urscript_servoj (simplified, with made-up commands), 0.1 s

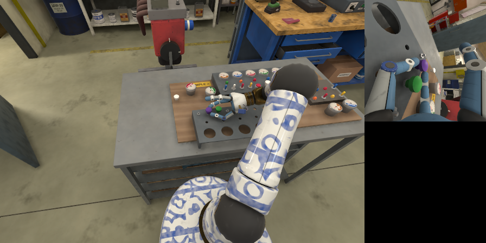R joints 36 51 1 89 54 93 -94, 502 -64 958, 7 94 -33, 81 13 57, 71, tips 0 -23 145, 71 41 146, -23 12 147. Torso joints 526. Base. Camera 14 140 1542, 60 -9 -80, -14 -99 0
servoj([0.6301, 0.8975, 0.0170, 1.5574, 0.9391, 1.6183, -1.6329])
rq_move(127)
set_thumb([0.000, -0.023, 0.145])
set_index([0.071, 0.041, 0.146])
set_middle([-0.023, 0.012, 0.147])
set_torso([0.526])
set_base([0.000, 0.000, 0.0000])

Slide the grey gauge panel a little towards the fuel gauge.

rq_move(116)
set_thumb([0.000, -0.030, 0.146])
set_index([0.071, 0.040, 0.147])
set_middle([-0.026, 0.014, 0.146])
set_base([0.000, 0.000, -0.0001])
